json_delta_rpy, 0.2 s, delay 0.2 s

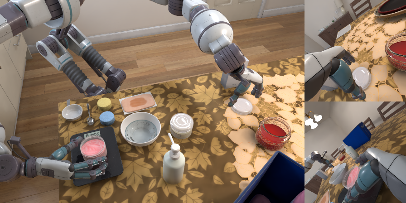R 584 -602 62, 22 94 -25, 97 -22 2, 117, tips 21 -10 153, 30 125 155, 5 130 154. L 981 -84 58, 0 1 -100, -59 -81 -1, 108, tips 22 6 153, 30 -122 154, 6 -122 155. Camera 1010 -897 768, -36 61 -71, 87 49 -1

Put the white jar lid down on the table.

{"right": {"position": {"x": -5.9, "y": -20.3, "z": 34.6}, "rotation": {"roll": -0.1, "pitch": 0.2, "yaw": 0.4}, "grip": 0.97, "middle": {"middle_x": 0.0, "middle_y": -1.2, "middle_z": -0.1}}, "left": {"position": {"x": -2.1, "y": -0.2, "z": 29.0}}}
